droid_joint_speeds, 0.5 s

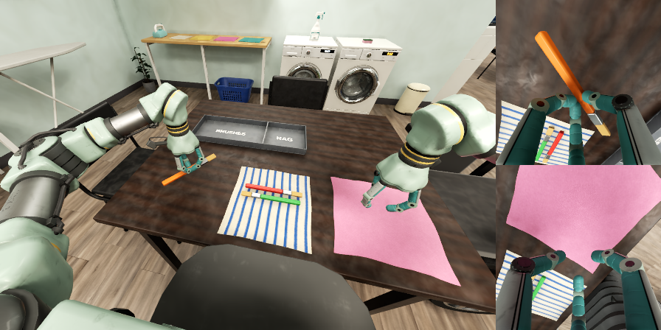R joints 88 53 -78 113 -131 125 16, 450 -269 132, 0 0 -100, -100 0 0, 46, tips 0 -31 146, 27 16 146, -26 15 146. L joints 77 51 -69 100 -143 128 55, 502 304 91, 0 0 -100, 59 81 0, 8, tips 0 15 144, 6 -9 143, -6 -9 143. Torso joints 240. Base. Camera 106 17 535, 70 14 -70, 20 -98 0

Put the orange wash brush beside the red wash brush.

[0.00, 0.00, 0.00, 0.00, 0.00, 0.00, 0.00, 0.68, 0.000, 0.000, 0.000, 0.000, 0.000, 0.000, 0.000, 0.000, 0.000, 0.13, -0.63, -0.18, -0.23, 0.04, -0.07, -0.43, 0.94, 0.000, -0.002, -0.001, 0.000, 0.000, 0.000, 0.000, 0.000, 0.000, 0.000, 0.000, 0.000, 0.000]
